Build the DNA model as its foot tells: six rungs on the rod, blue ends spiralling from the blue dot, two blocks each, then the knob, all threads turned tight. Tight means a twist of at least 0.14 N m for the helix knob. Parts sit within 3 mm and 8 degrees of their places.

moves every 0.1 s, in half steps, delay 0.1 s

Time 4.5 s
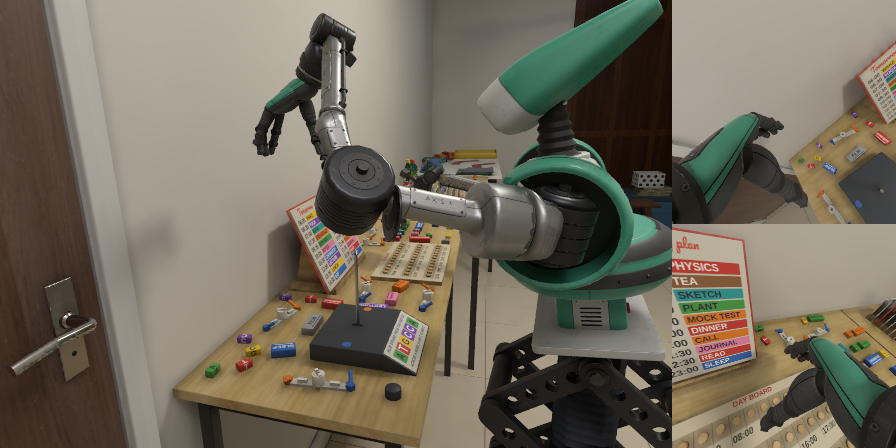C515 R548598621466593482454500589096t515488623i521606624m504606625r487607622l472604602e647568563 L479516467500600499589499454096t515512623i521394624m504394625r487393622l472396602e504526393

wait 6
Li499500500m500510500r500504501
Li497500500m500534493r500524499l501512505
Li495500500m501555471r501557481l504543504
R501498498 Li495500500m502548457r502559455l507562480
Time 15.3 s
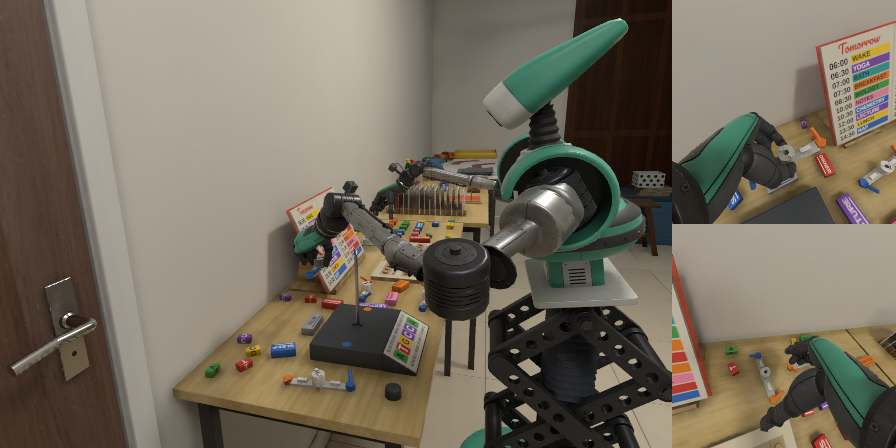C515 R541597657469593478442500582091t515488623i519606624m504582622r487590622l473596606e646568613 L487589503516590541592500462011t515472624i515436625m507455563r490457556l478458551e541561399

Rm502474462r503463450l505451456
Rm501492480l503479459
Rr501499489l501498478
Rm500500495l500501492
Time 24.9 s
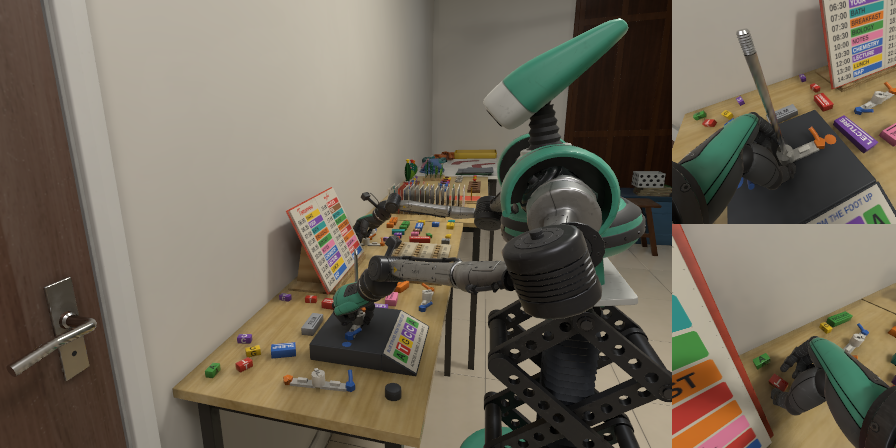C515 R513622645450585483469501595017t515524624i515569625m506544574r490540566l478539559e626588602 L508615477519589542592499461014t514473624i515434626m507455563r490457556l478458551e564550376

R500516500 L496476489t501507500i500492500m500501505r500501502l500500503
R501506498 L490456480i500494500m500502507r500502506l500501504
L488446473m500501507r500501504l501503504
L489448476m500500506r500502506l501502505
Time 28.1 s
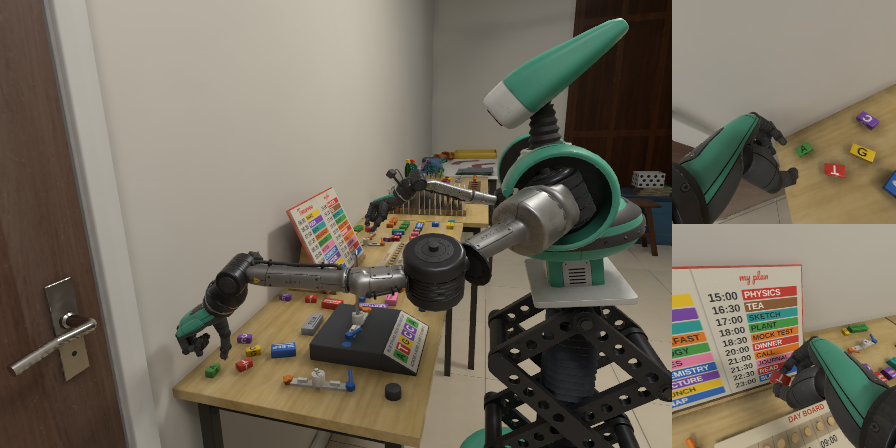C515 R526596601457585469441500580005t515533625i515561625m506545563r490542557l478541551e644580607 L433612444505598517596500472024t515481624i515426626m507457574r490460566l479461560e535562409

R482508377500480500500r500502499e458532482
R482508377500480500500e453534479
R482508377498480499500e448534472
R482508377498480499500e445536467
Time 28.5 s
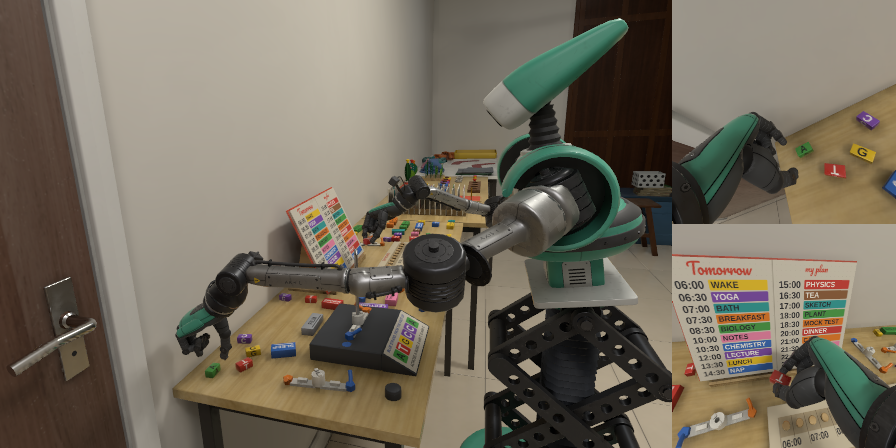C515 R523598573463585463429500571005t515533625i515561625m507545563r490543556l478541551e635587603 L433612444505598517596500472024t515481624i515426626m507457574r490460566l479461560e535562409

R481506376499480502500e441534461
R482508374499480502500e439532457
R482506377500480500500e437528453
R482508377500480500500e437526448
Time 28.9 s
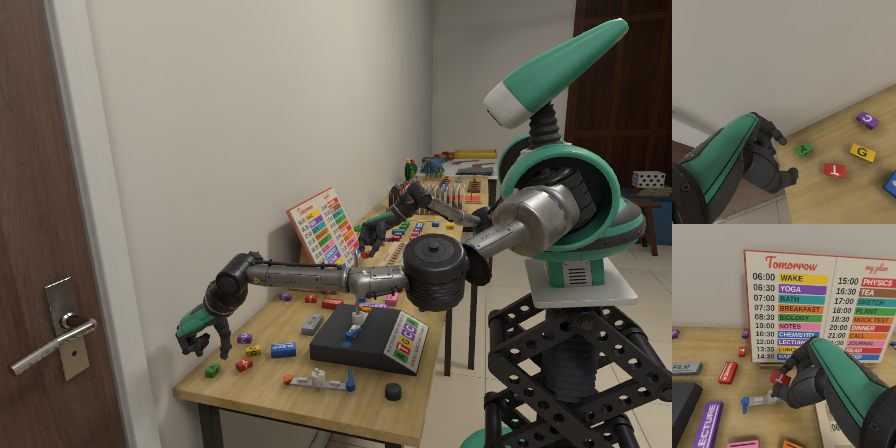C515 R519600546469585458420500559005t515533625i515561625m507545563r490543556l478541551e622595595 L433612444505598517596500472024t515481624i515426626m507457574r490460566l479461560e535562409

R482508377498480499500e439522445
R482508377498480499500e436508452
R482506377499480502500e429488467
R482506377499480502500e421468481
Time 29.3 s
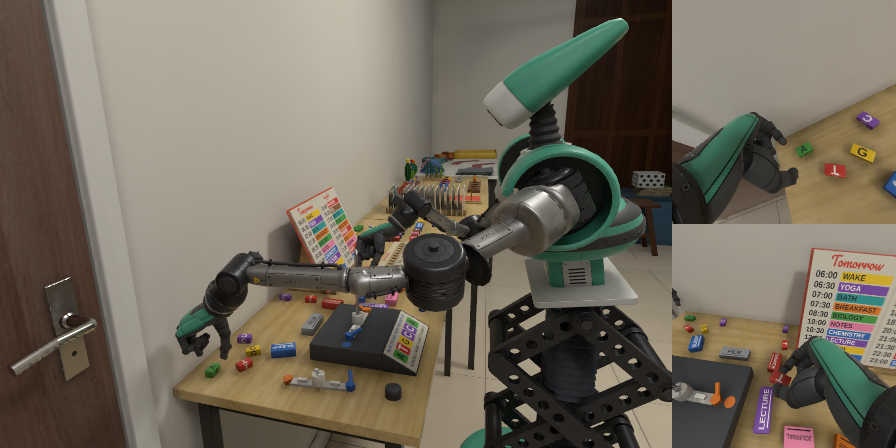C515 R516601518476585453411500547005t515533625i515561625m507545563r490543556l478541551e608599583 L433612444505598517596500472024t515481624i515426626m507457574r490460566l479461560e535562409

R483510380500482500500e420462478
R482516387498482499500e428464469
R486522408497486500500e449474470
R492530443e471482482
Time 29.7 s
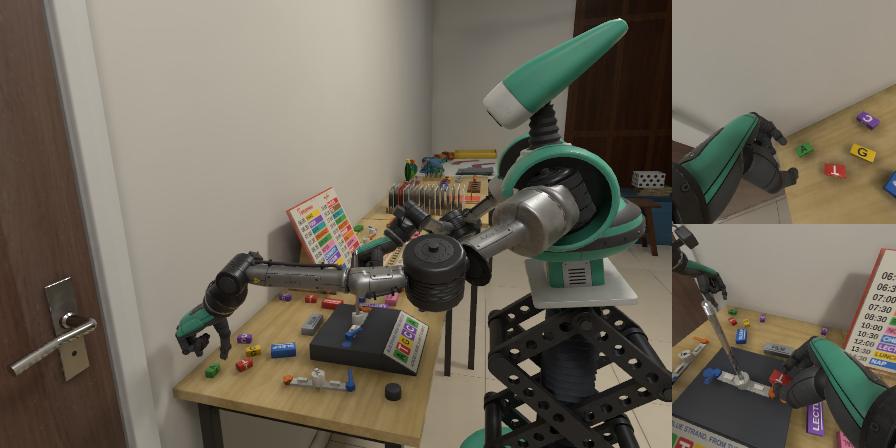C515 R512604492482585450406500534005t515533625i515561625m507545563r490543556l478541551e591592577 L432612444505598517596500472024t515481624i515426626m507457574r490460566l479461560e535562409

R497526472e485490493
R499514492
hold
hold
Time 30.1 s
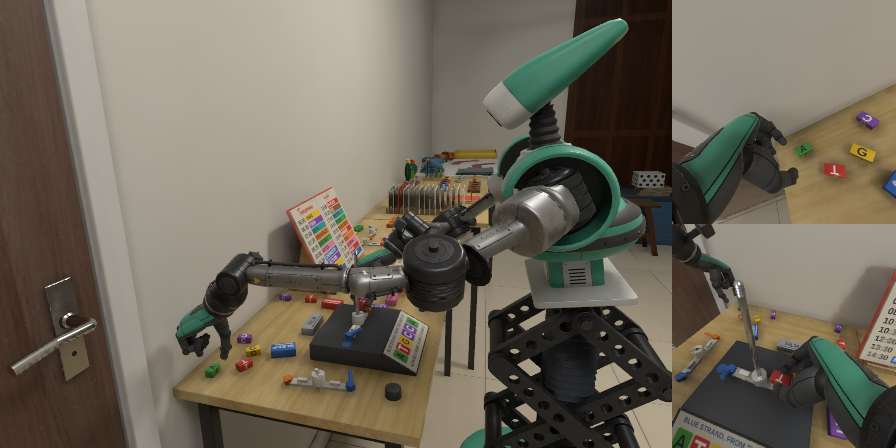C515 R512609486483585450406500533005t515533625i515561625m507545563r490543556l478541551e587589574 L433612444505598517596500472024t515481624i515426626m507457574r490460566l479461560e535562409

hold
R500500500502496501500
R498502496505490504500
R498504493508486506500
R496504492508484506500
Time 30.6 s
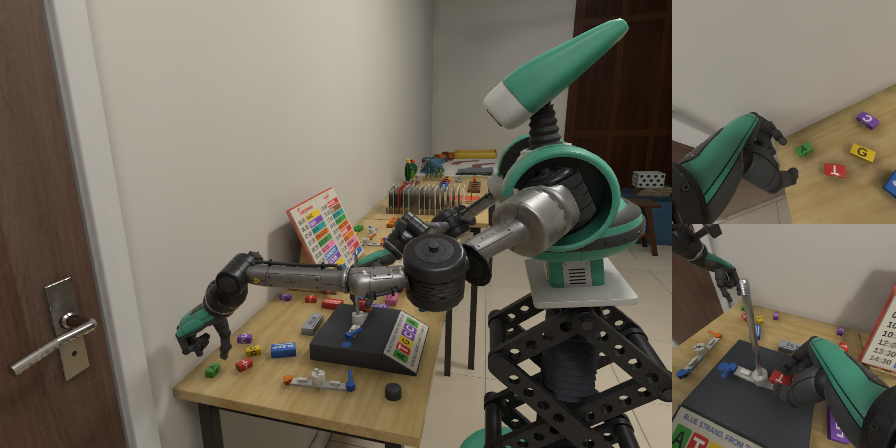C515 R511609486484586451404498528005t515533625i515561625m507545563r490543556l478541551e586589575 L433612444505598517596500472024t515481624i515426626m507457574r490460566l479461560e535562409

R497506495506488505500
R498508499
R502508501
R503506500
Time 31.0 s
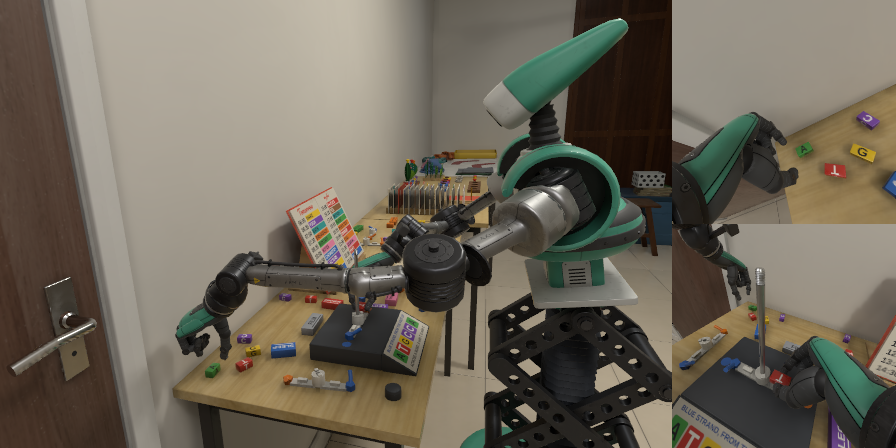C515 R511611485484587453402494521005t515533625i515561625m507545563r490543556l478541551e586588575 L433612444505598517596500472024t515481624i515426626m507457574r490460566l479461560e535562409

R501506498
R500508500
R500508500
R500508500
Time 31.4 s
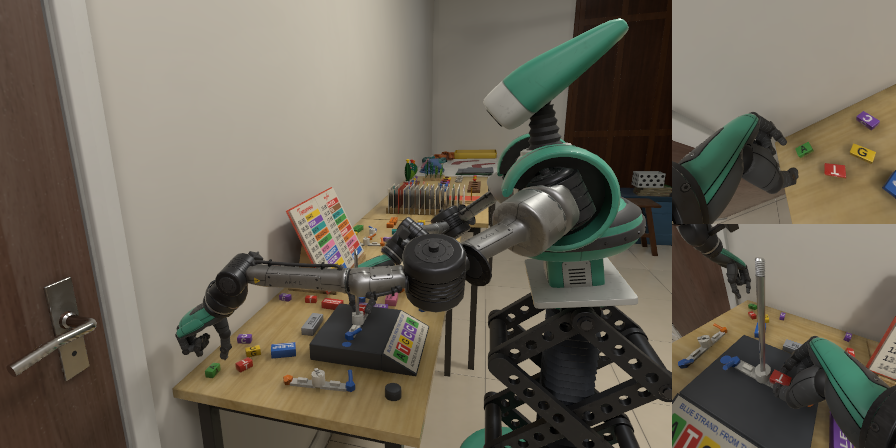C515 R511613485484587453402494521005t515533625i515561625m507545563r490543556l478541551e586588575 L433612444505598517596500472024t515481624i515426626m507457574r490460566l479461560e535562409

R500508500
R500508500
R502506501
hold
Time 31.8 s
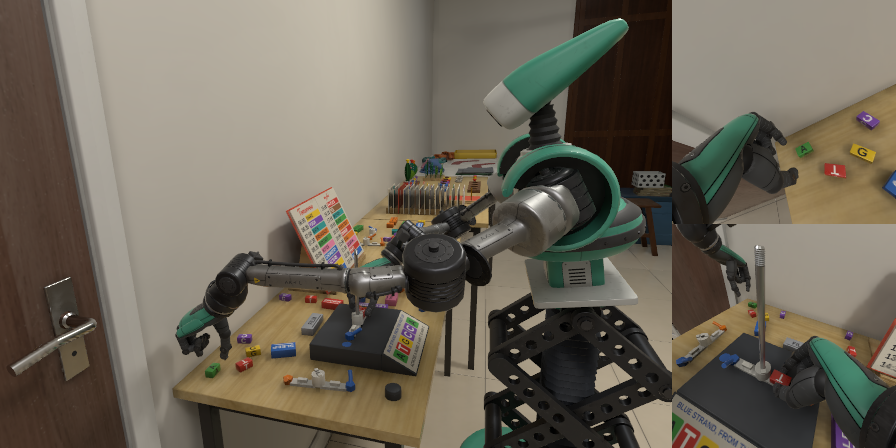C515 R511614485484587453402494521005t515533625i515561625m507545563r490543556l478541551e587589575 L433612444505598517596500472024t515481624i515426626m507457574r490460566l479461560e535562409

hold
R500502500
hold
Rt500506498i501494498 L497508508t500496501i500505500
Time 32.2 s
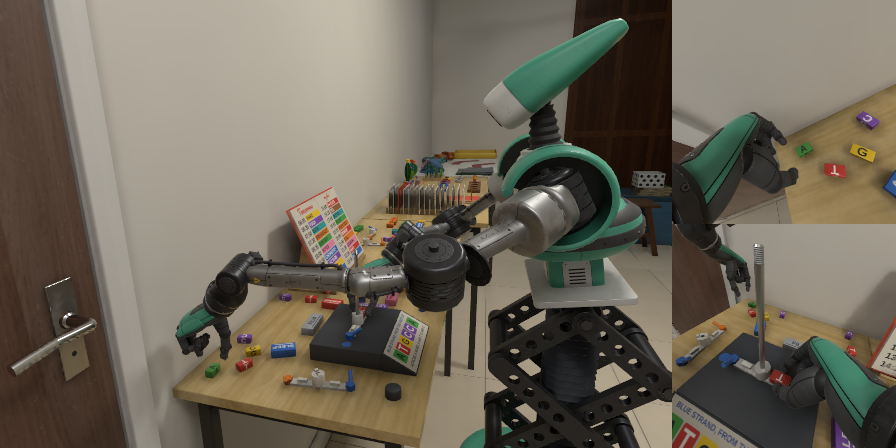C515 R511614485484587453402494521005t515533625i515561625m507545563r490543556l478541551e587589575 L433612444505598517596500472024t515481624i515426626m507457574r490460566l479461560e535562409

R500500500t499500500i500499500 L491522521500502500500
R500500500t500499500i500501500 L487538530500504500500t500499500i500502500
Rt500498500i500501500 L488548529500504500500t500495499i500505499l500500499
Rt500498500i500502500 L492548519500504500500t500498500i500501500l500500499
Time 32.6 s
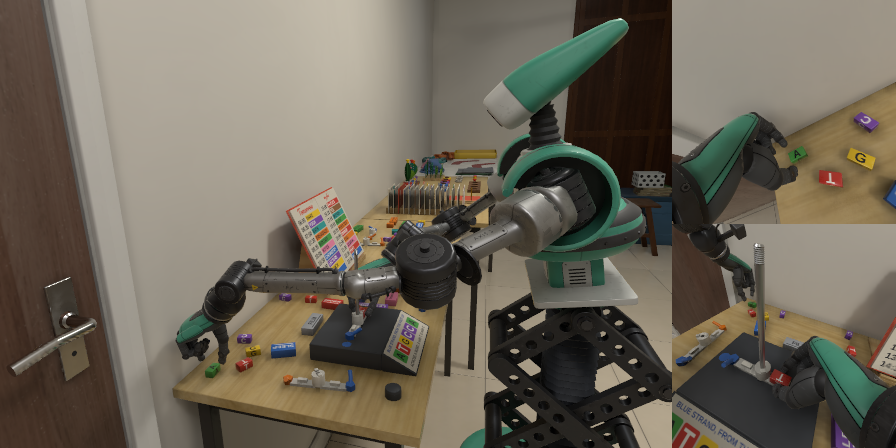C515 R511614485484587453402494521007t515532625i515563626m507545563r490543556l478541551e587589575 L430618449505598517596500470019t515478625i515429626m507457574r490460566l479461560e533563414

Rt500497500i500503500 L497540508l500499500
R503488505t500493500i500506500m500499504r500498504l500500502 L499526502l500500501
R508472516i500504500r500499503l500499503
R510460526m500498508r500498507l501498506 L503504500
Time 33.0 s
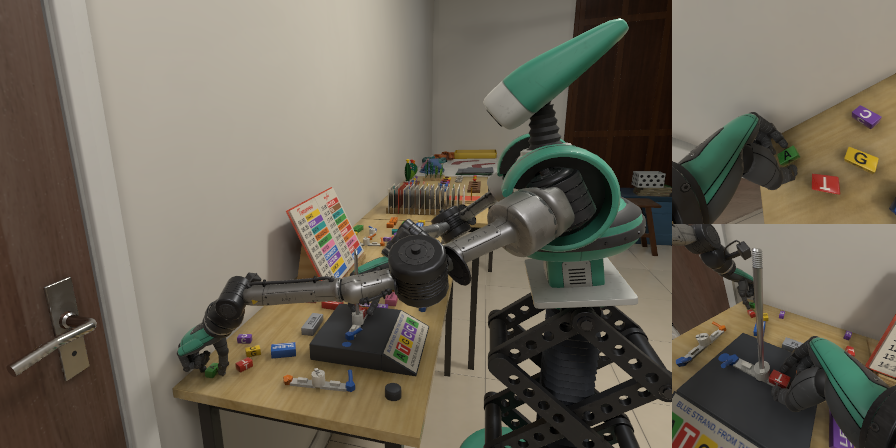C515 R511613486484587453403494521014t515527625i515568626m507544565r490542558l478541552e587589576 L429625450505598517595500469017t515476625i515431626m507457574r490460566l479461560e532566421

R509458530t500499500m500499507r500499504
R506466522500498500500m500500503r500500504l500500503
R503484510m500500502r500500502l500500502
Rm500500502r500500502 Lt501501500
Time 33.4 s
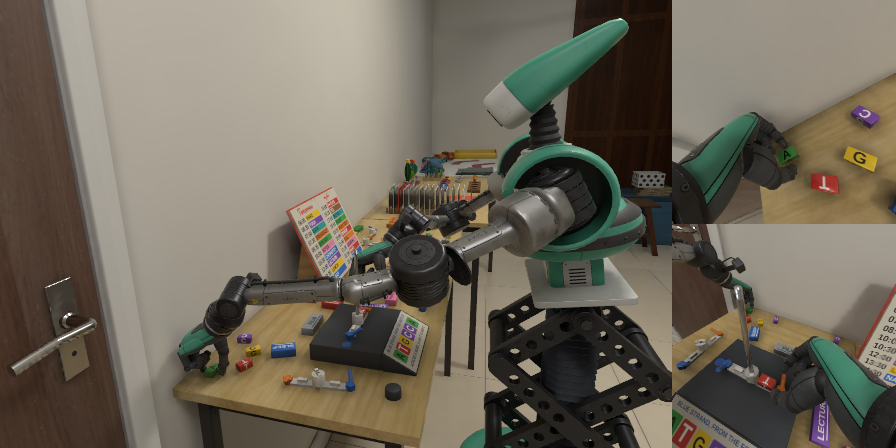C515 R513605491484587453402494521017t515524625i515569626m507543571r490541563l478540557e588585581 L430625450505598517595500469016t514475625i515431626m507457574r490460566l479461560e532566420

hold
Rr500499501l500500501
Rm500501501r500499501
Rr500499501 Lt501501500
Rl501500501 Li499500500
R497500500
hold
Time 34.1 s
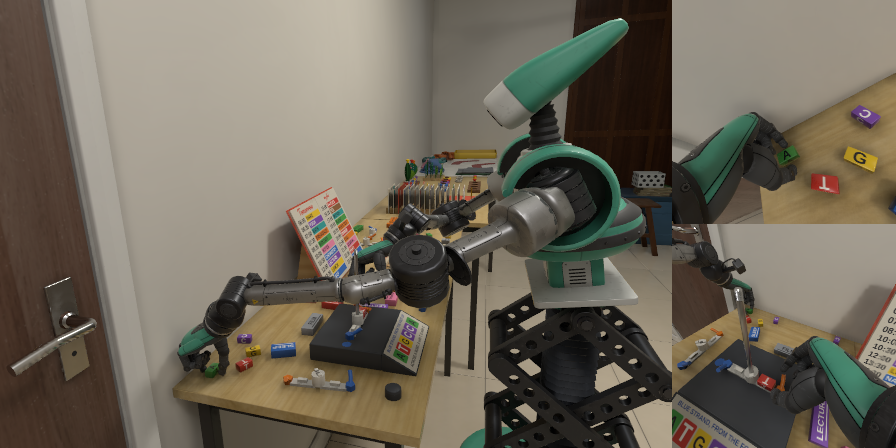C515 R513605491485587453402494521017t515524625i515569626m507543574r490540566l479539559e587585581 L430625450505598517595500469017t514476624i515431625m507457574r490460566l479461560e532566420

R500500500 Lt502500500
L501504498
R502500504500502500500 Lt501498500i500503500
R503502528500508500500 L500502497t500496500i500505500
R507502556501516498500 L498498496i500506500
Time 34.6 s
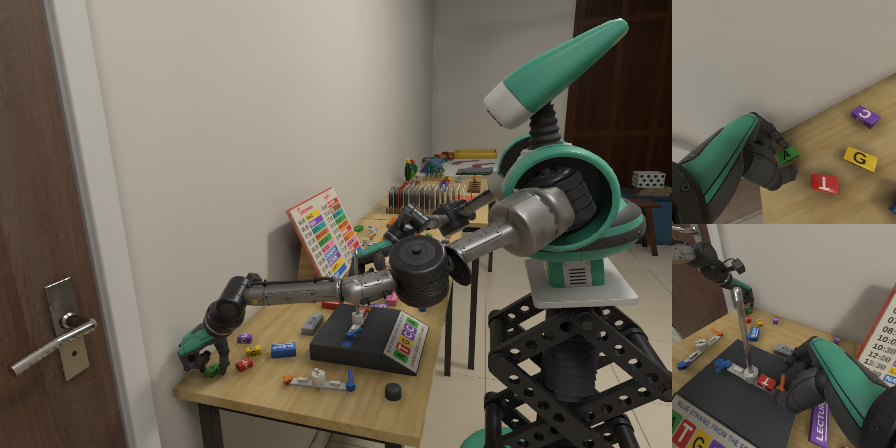C515 R513605492484587453402494521017t515524625i515569626m507543574r490540566l479539560e588585581 L429625450505598517595500469017t516476624i515431625m507457574r490460566l479461560e532566420

R510502587501524498500e543502542 Lt499496500i500506500
R516502609501530498500e556500552 Lt500496500i501506500
R517502620500534497500e562492557 Lt500496500i501506500
R518502626500534497500e564486555 Lt500496500i501506500
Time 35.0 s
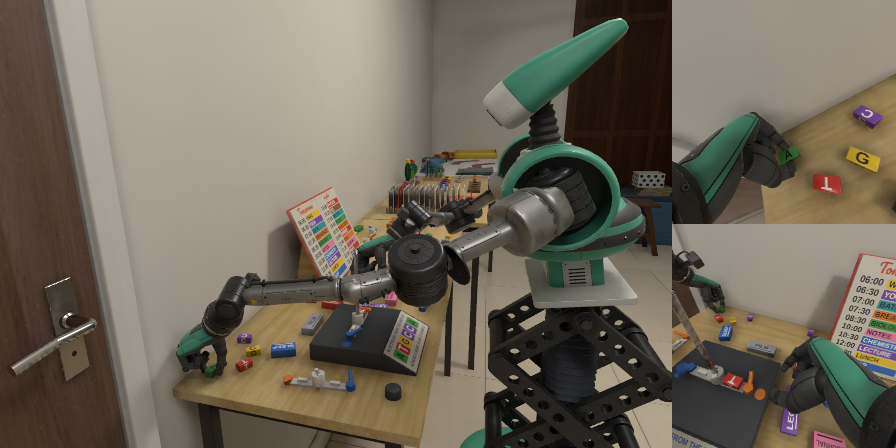C515 R515606509477587457407494537017t515524625i515569626m507543574r490540566l479539560e596585590 L429624450505598517595500469008t515471624i515438626m507457574r490460566l479461560e532565421

R518504626501534498500 Lt500498500i500504499l500500499
R518504626501536498500 L503496500t500494498i501507497m500500499r500500499l500500498
R516502625501536498500 L507476498t501489497i502511496m500500497r500500497l501500497
R516502625501534496500 L518454496t501488496
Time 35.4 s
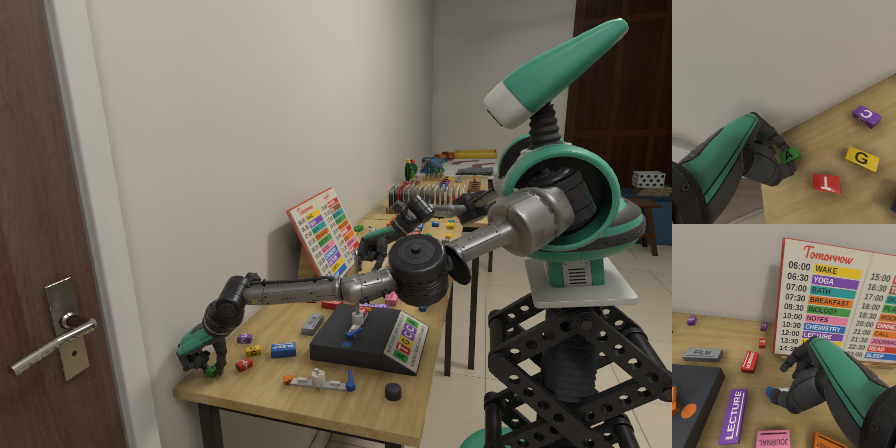C515 R518606537468587464420496560017t515524625i515569626m507543574r490540566l479539560e611581602 L429624450505598517595500469006t515470625i516441626m507457574r490460566l478461559e532565420

R517502618501532496500 L542438502499500502500t501487496i502511496m500500497r500500497l501499497e530484417
R516502612501532498500 L565432508m500500497r500500497e540476404
R515502614501532498500 L583430517t501489497m500500497l501500498
R516502619501534498500 L597430525m500500497r500500497l500500498
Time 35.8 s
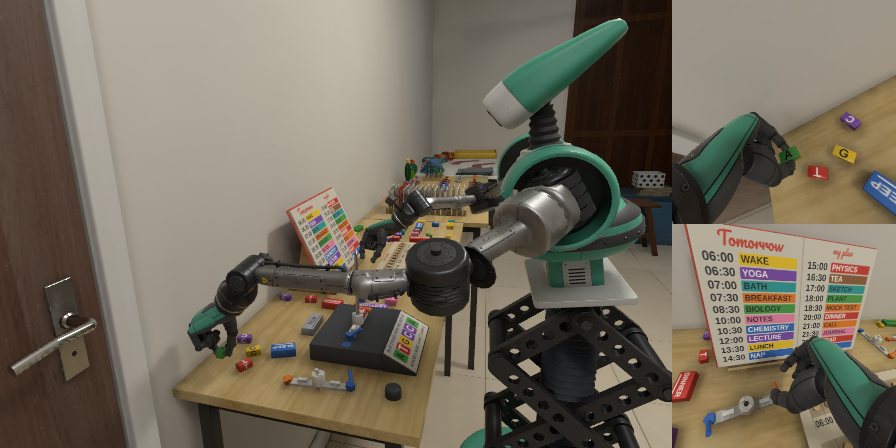C515 R521607564461588473438497578017t515524625i515569626m507543574r490540566l479539560e623574610 L438613450505599516595500469005t515469624i516441625m507456570r490460562l479460556e538562404

R516502625500536497500 L606438530500502500500
R515502626500536497500 L612446529m500500497r500499497l500500498
R515502624500536497500 L616460530501502498500
R516502622500536497500 L618476531t502489497m500500497l500499498
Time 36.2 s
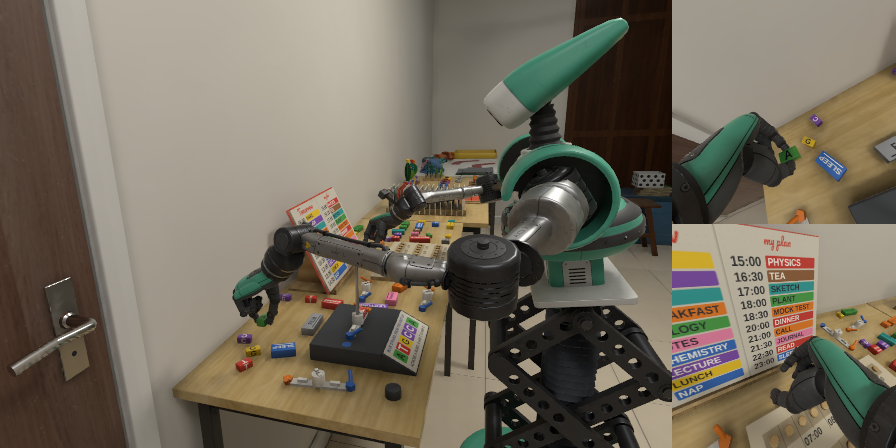C515 R524608591457589483460498592017t515524625i515569626m507543574r490540566l479539560e632567614 L461600456504599516595501469005t515469624i516441625m507456567r490460559l479460553e549556388

R516502625501536498500 L619496533501502498500m500499498r499499498
R515502626501534498500 L619514533
R515502626498534499500 L612526532501502498500
R515502624498536499500 L605536529m500499499r500498499l500499499
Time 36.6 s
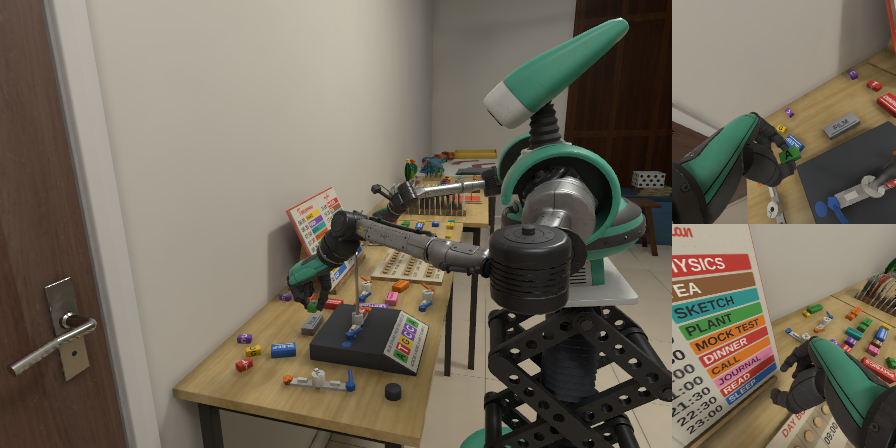C515 R527608619455589495486499599017t515524625i515569626m507543574r490540566l479539560e636563615 L487599463505599516595501469006t516469624i516441625m507455564r490459556l478459551e560549379

R515502621501536498500 L580540522501502498500
R514502615501532498500 L547542514
R510502594500526500500 L521530506
R508502567500520500500
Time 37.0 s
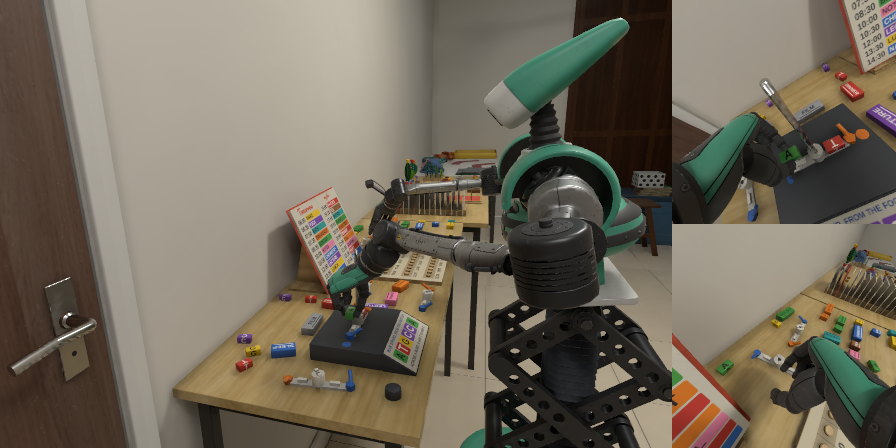C515 R530609647456590505511500599017t515524625i515569626m507543574r490540566l479539560e634563615 L504607468505599516595500468006t516469624i516441625m507454563r490457556l478458551e564547376

R505500539500512500500
L500498500
hold
hold
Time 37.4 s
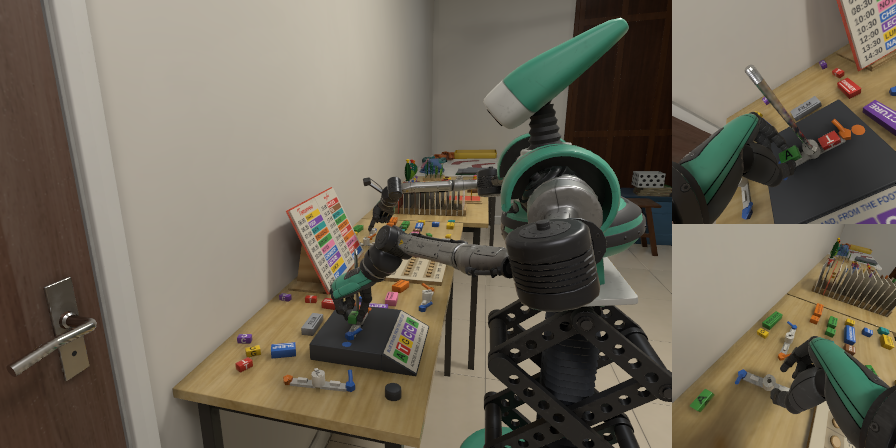C515 R531609657457590509521501598017t515524625i515569626m507543574r490540566l479539560e632564615 L505609468506598516595500468006t516469624i516441625m507454563r490457556l478458551e564548376

hold
L499502502
L498508503498502499500
L499510502
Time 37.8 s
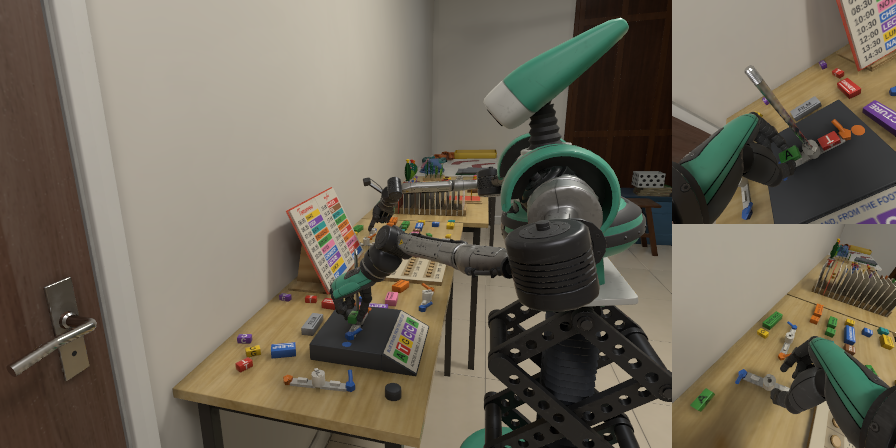C515 R531609657457590509521500598017t515524625i515569626m507543574r490540566l479539560e632564615 L505609468506598517595500468006t516469624i516441625m507454563r490457556l478458551e564548376

L499510502
R500498500 L500508500
L502508501
L502508501
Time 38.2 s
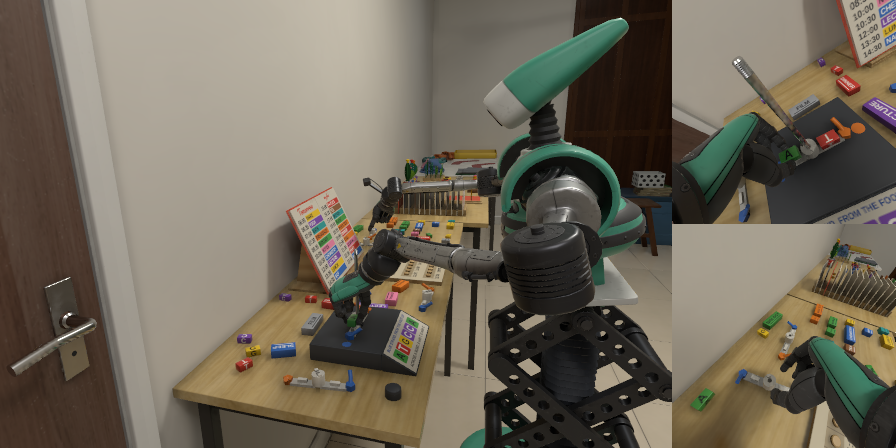C515 R531609656457590509521500598017t515524625i515569626m507543574r490540566l479539560e632564615 L505611469506599516594499467006t516469624i516441625m507454563r490457556l478458551e563549377

L500508500
L498508499
L501508498
L501508498
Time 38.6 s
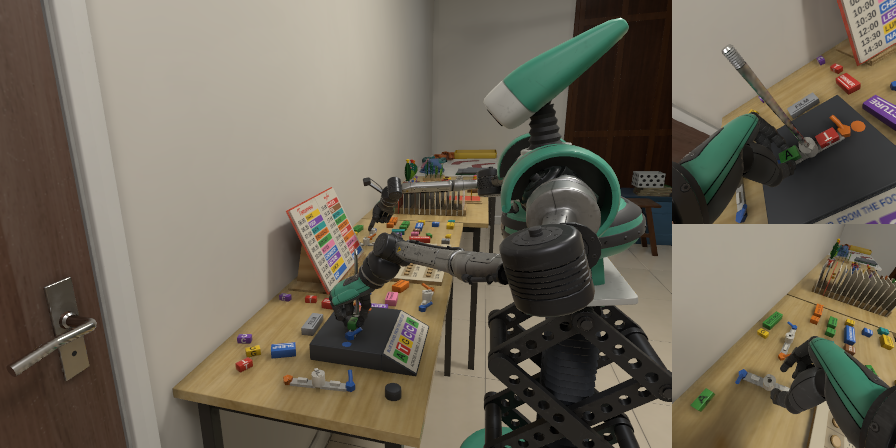C515 R531609657457590509521500598017t515524625i515569626m507543574r490540566l479539560e631564615 L505613469506599516594499467006t516469624i516441625m507454563r490457556l478458551e563550377

L500510500
L500508500
hold
hold
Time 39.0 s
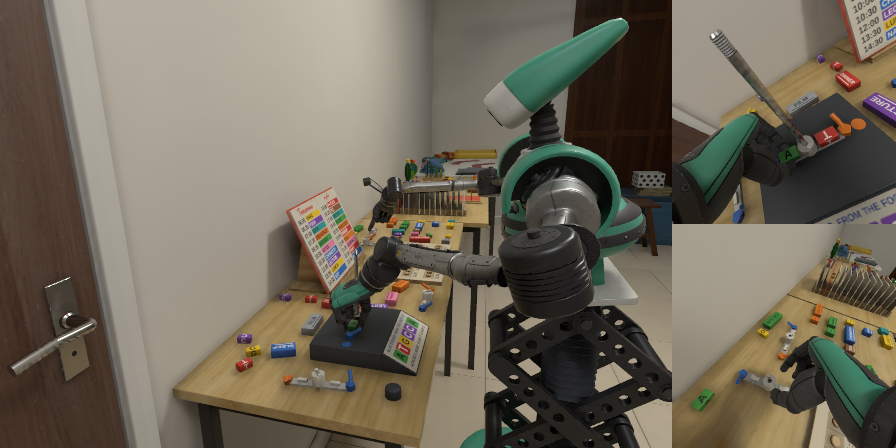C515 R531609657457590509521500598017t515524625i515569626m507543574r490540566l479539560e631564615 L505615469506599516594499467006t516469624i516441625m507454563r490457556l478458551e563550377

R490518510t500499500i500501500 Lt501491498i501509498
R480538520t500495500i500505500 L500500500t500496499i500503499
R480552520 L500500500t500501500i500500499
R486554514 Lt500501500i500499500
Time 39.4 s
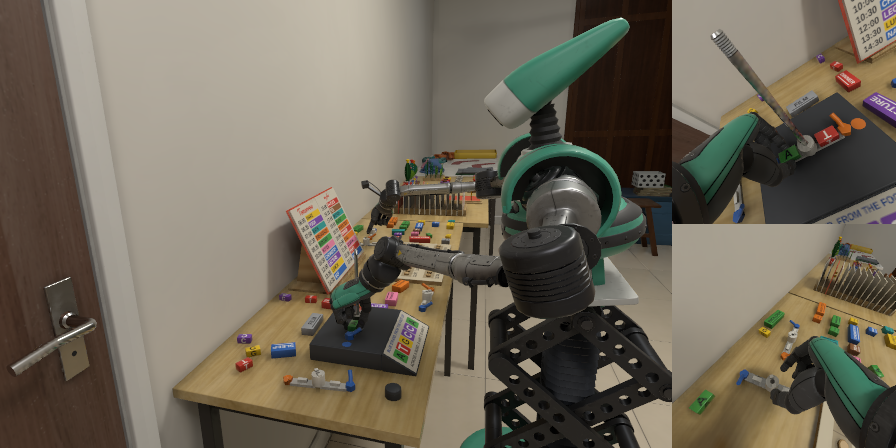C515 R529613659457590509521500598019t515523625i515571626m507544574r490540566l479539560e629566614 L505615469506599516594499467006t516469624i516440626m507454563r490457556l478458551e563550377

R495548506 Lt500502500i500498500
R499536502 L501496498t500502500i500498500
R500520500 L499482494t500505500i500494500m500500501r500501501l500500501
L497466490t500505500i500493500m500502504r500502504l500501504
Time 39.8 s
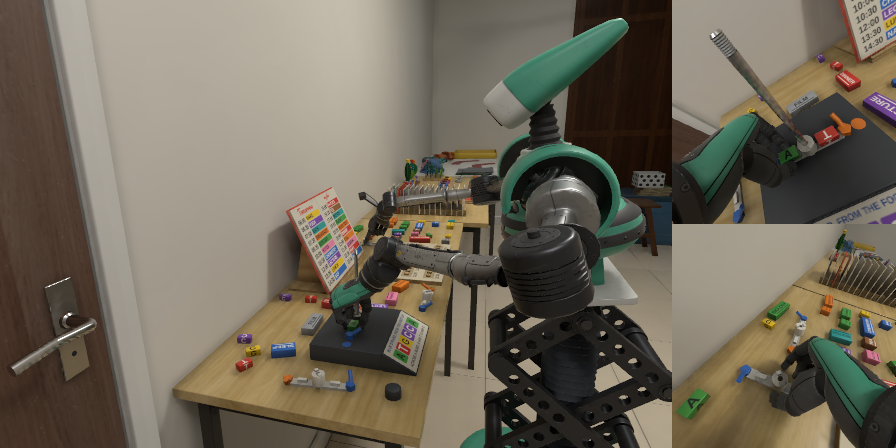C515 R527624660457590509521500598024t515520625i515574626m507544574r490540566l479539560e625570612 L505615469506599516594499467010t516471624i516438625m507454563r490457556l478458551e563550377

L496458489t499503500i499494500m500502508l501503504
L496458489m500502508r500501507l501501504
L496474492m499500506r500501505
Lm499500502r500500504l500500502
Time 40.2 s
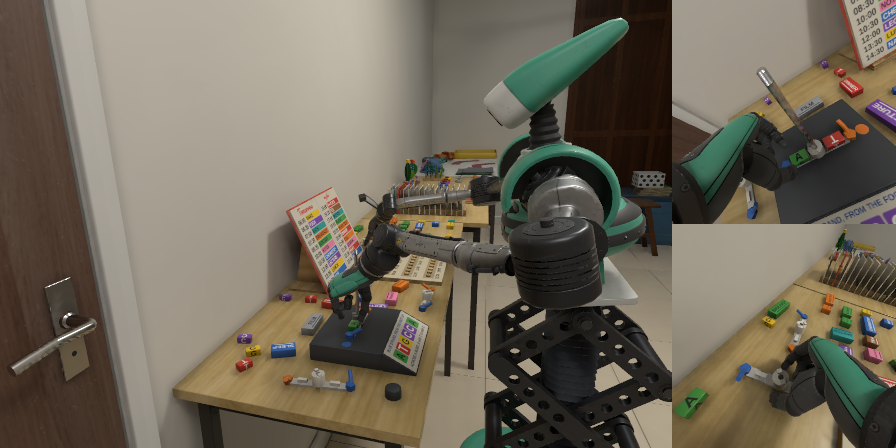C515 R527624660457590509521500598024t515520625i515574626m507544574r490540566l479539560e625570612 L504607466506599516594499467017t515476624i515431625m507457570r490459560l478461555e565546376

L500500500m500500502r500500502l500500502
Lm500500502r500500502
Ll500500502
hold
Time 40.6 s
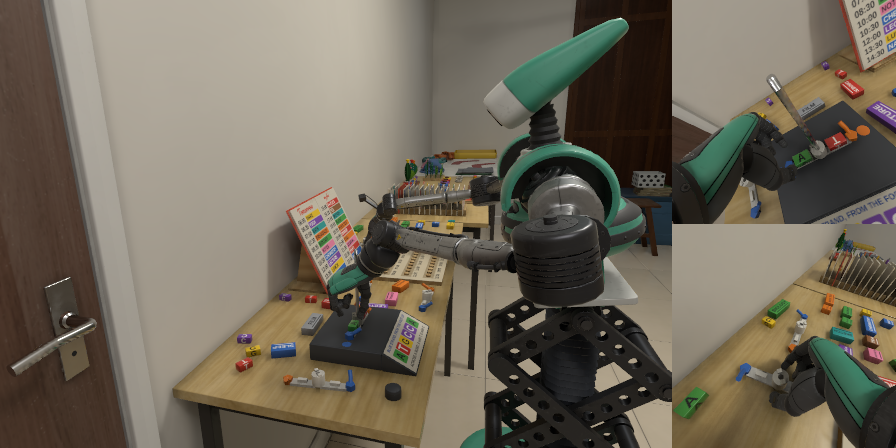C515 R527624660457590509521500598024t515520625i515574626m507544574r490540566l479539560e625570612 L504606466506599516594499467017t515476624i515430625m506457573r490459565l478460558e565546375

Rt500507500i500494500 L488494496500502500500r500500501
R503500500 L464488487500508500500l501500501
R502502501t500507500i500494500 L436480481500514500500
R500502500t500506500i500493500 L413476472500520500500l501501501
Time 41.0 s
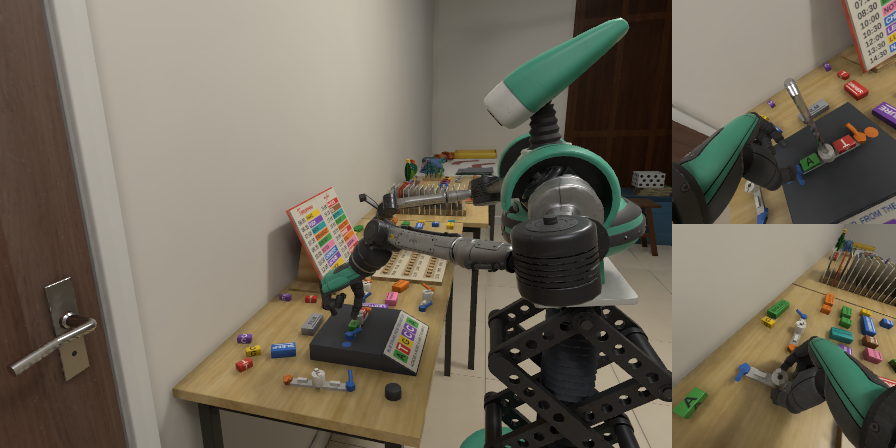C515 R527624660457590509521500598016t515525625i515569626m507544574r490540566l479539560e626570612 L499604464507599516593499463017t515476624i515430625m506457574r490460566l478460559e565546376

Rt500505500i500494500 L395480466500524500500
Rt500505500 L386492464500526500500e454526533
Rt500504498i500495498 L383504464500526500500
Rt500508497i501491497m500500497r500501498l500500498 L383518461499526502500
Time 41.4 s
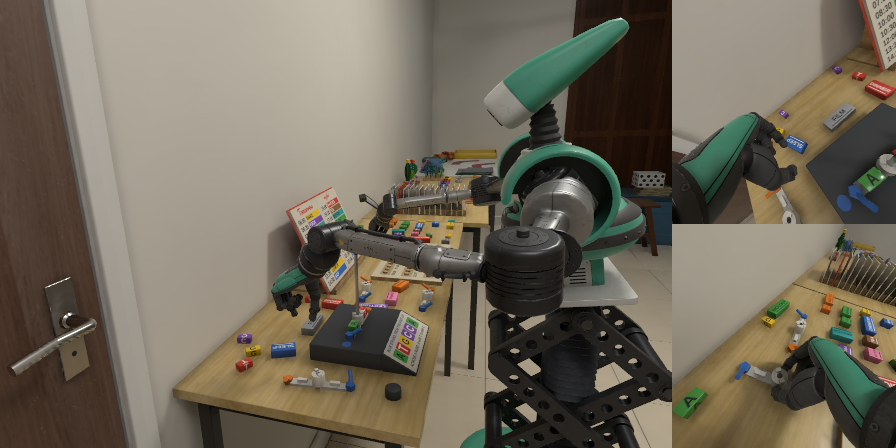C515 R527625660457590509521500598011t515528625i515566626m507544574r490540566l479539560e626570612 L475601457510598515585499447017t515476624i515430625m506457574r490460566l479461560e557551381

R500484500t501511496i502488496r500500497 L390534462499524502500
R498456499t501511497m500500497r500500497l501500497 L398542465500524500500
R500422500500494500500m500500497r500500497 L417544473500520500500
R502396501500482500500m500500497r500500497l501500498 L439538480499516502500
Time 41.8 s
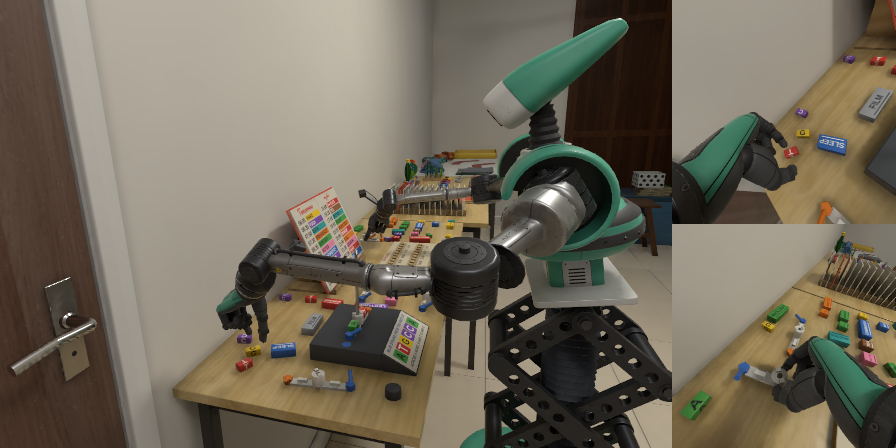C515 R527618660457590509521500598010t515529624i516564625m507544571r490540563l479539557e626569613 L452607450513598513573500432017t515476624i515430625m506457574r490460566l479461560e543559396

R500380503500472500500t501511497m500500497r500500497l500500498 L466522486499510502500
R500372503500466500500t501512497i501489497m500500497r500500497l500500498 L488510493
R501370498500466500500m500500497l500500498
R500372490500466500500m500500497r500501497l500501498
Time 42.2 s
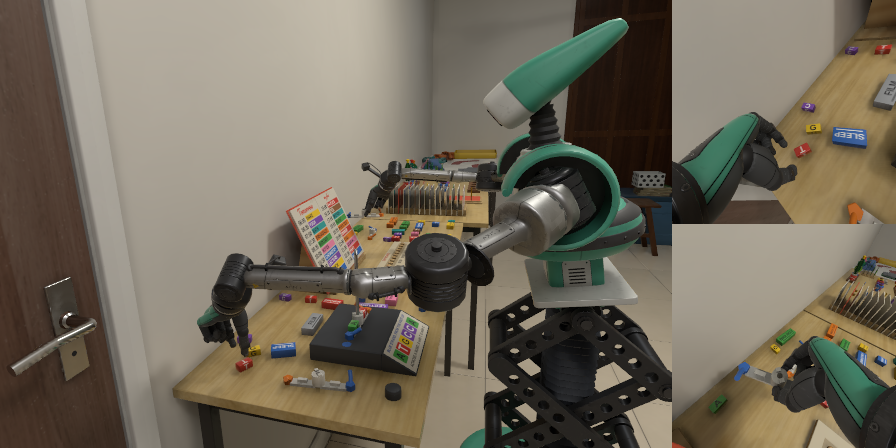C515 R527592661456590500499500600010t515529624i515564625m507544567r490540559l479540554e631559616 L445611448513598513569500427017t515476624i515430625m506457574r490460566l479461560e536561407

R495380473500466500500m500500497l500501498
R491392447500464500500
R487416419500464500500
R484446394500466500500t501511497m500501499r499501499l500501499
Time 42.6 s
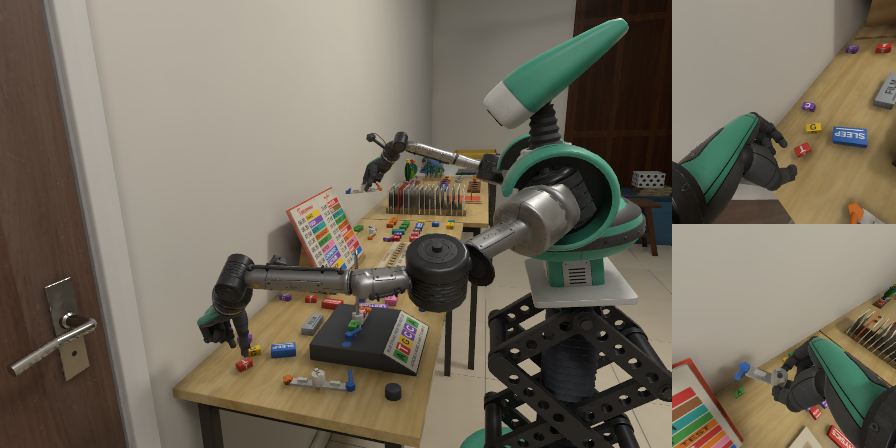C515 R526567652458590489474500596010t515529624i515564625m507544564r491541557l479541552e633552618 L445611448513598512569500427017t515476624i515430625m506457574r490460566l479461560e536561407

R481472381500466500500
R480490377497466500500
R479500374497466500500r500502499
R479504374498466499500
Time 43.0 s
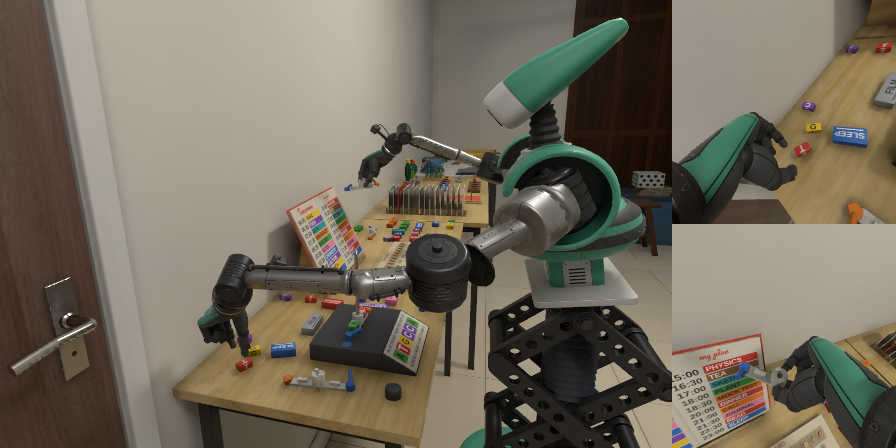C515 R522562625462590478450500587010t515529624i515564625m507545563r490542556l478542551e633552618 L445611447513598512569500428017t515476624i515430625m506457574r490460566l479461560e536561407

R482502374498466499500 L500498500
R481500376500464500500
R479500374500464500500
R479500374497466500500
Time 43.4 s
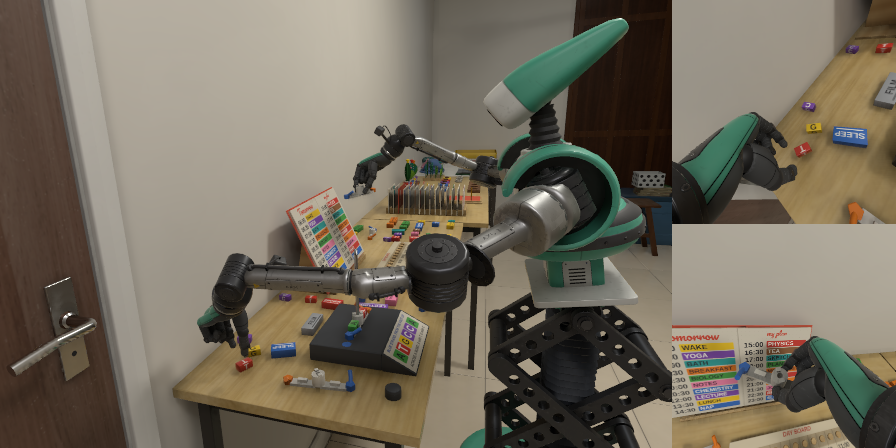C515 R518562597469590470429500570010t515529624i515564625m507545563r490543556l478542551e627554617 L445611447513598512569500428017t515476624i515430625m506457574r490460566l479461560e536561407

R479500374497466500500
R481500376500466500500
R481500376500466500500
R479498374499466502500
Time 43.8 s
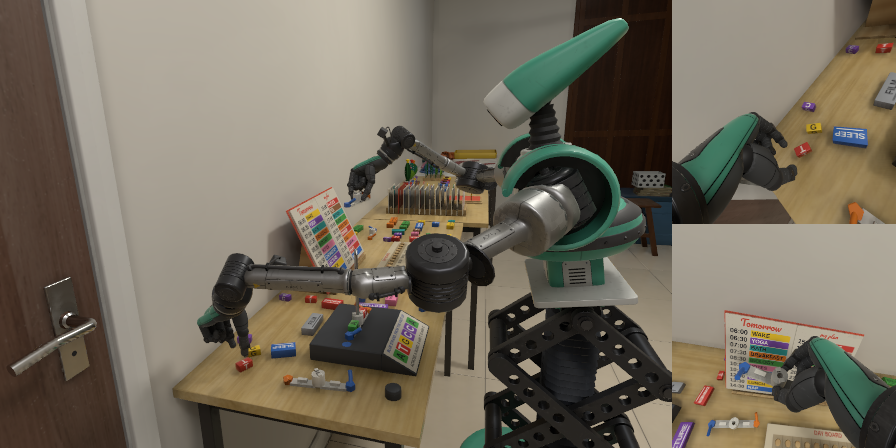C515 R515563569479590463413500550010t515529624i515564625m507545563r490543556l478542551e615558614 L445611448513598512569500428017t515476624i515430625m506457574r490460566l479461560e536561407

R479498374499466502500
R479500374500466500500
R479500374498466499500
R479498374497466500500
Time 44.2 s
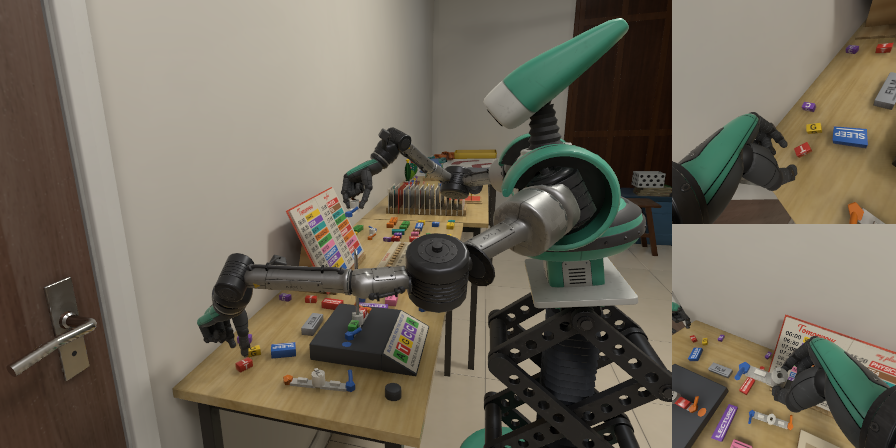C515 R511563541489590458403500526010t515529624i515564625m507545563r490543556l478542551e599561606 L445611448513598512569500428017t515476624i515430625m506457574r490460566l479461560e536561407

R481498376499466502500e427506440
R481498376499466502500
R479500374500466500500
R480498373500466500500
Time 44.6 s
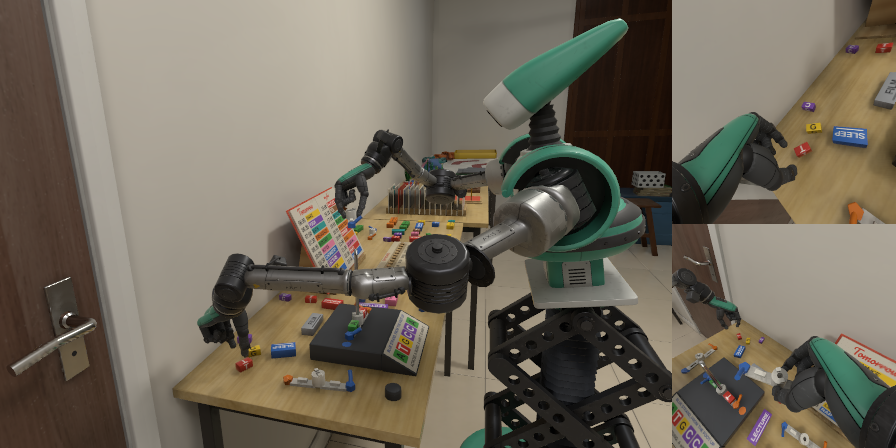C515 R507562514501590457400501500010t515529624i515564625m507545563r490543556l478542551e583561593 L445611448513598512569500428017t515476624i515430625m506457574r490460566l479461560e536562407

R481500376499468502500
R481502381499470502500
R485508402497476500500e464498429
R488516432497484500500e480506448
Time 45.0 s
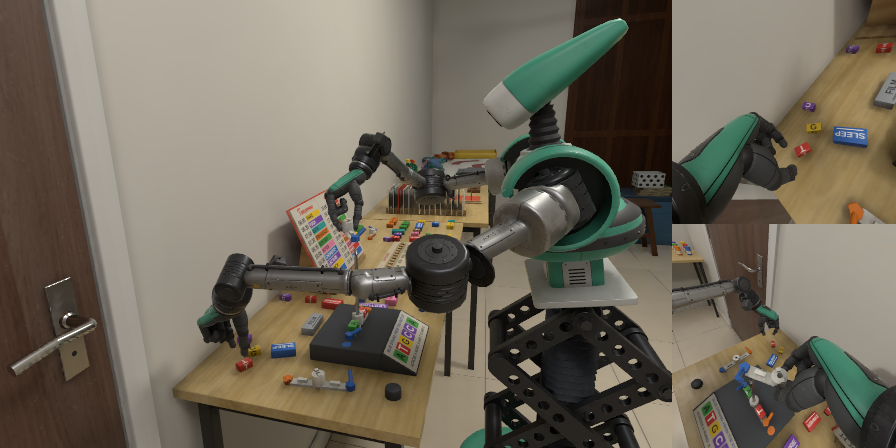C515 R503563487511590458403501476010t515529624i515564625m507545563r490543556l478542551e570558576 L445611447513598512569500428017t515476624i515430625m506457574r490460566l479461560e536561407

R494516462e491508473
R498506486
R500500500499500502500
hold
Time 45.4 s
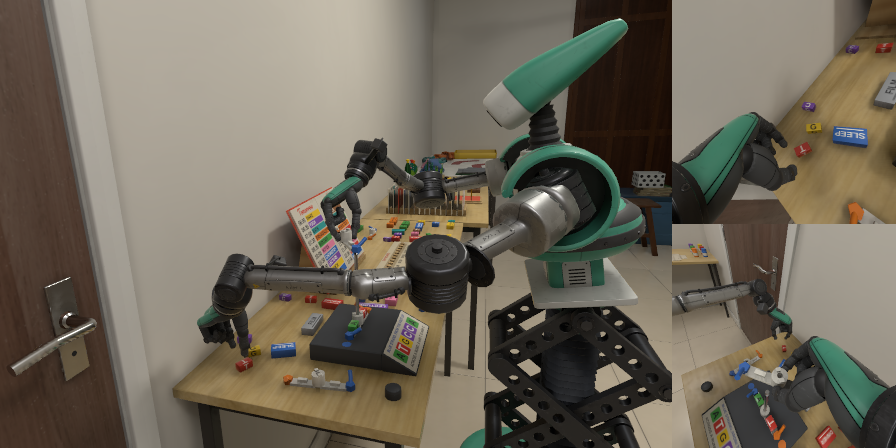C515 R502566479513590458404501471010t515529624i515564625m507545563r490543556l478542551e567559568 L445611448513598512569500428017t515476624i515430625m506457574r490460566l479461560e536562407

hold
R503500500
R507500498
R511502496
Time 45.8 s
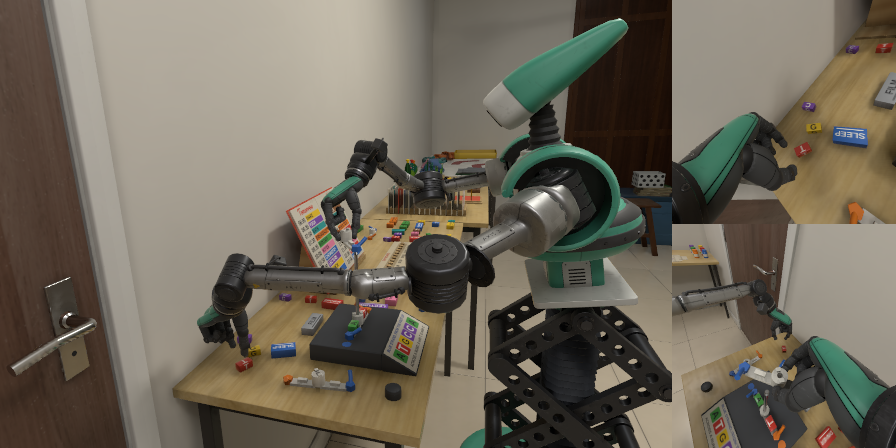C515 R503566480513590458404500471010t515529624i515564625m507545563r490543556l478542551e567559569 L445611447513598512569500428017t515476624i515430625m506457574r490460566l479461560e536562407

R511502496
R511502496
R511502496
R512502497
